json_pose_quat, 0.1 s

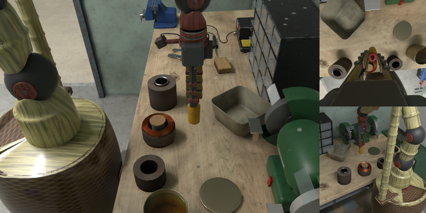R 445 57 195, 0 -1 -100, -5 -100 1, 28. Camera 446 -580 693, -12 76 -64, 99 9 -8
{"arm": {"position": [0.445, 0.057, 0.195], "rotation": [0.006, 1.000, -0.026, 0.001], "gripper": 0.028}}

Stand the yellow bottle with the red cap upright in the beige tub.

{"arm": {"position": [0.486, 0.101, 0.192], "rotation": [0.001, 1.000, -0.023, 0.002], "gripper": 0.023}}
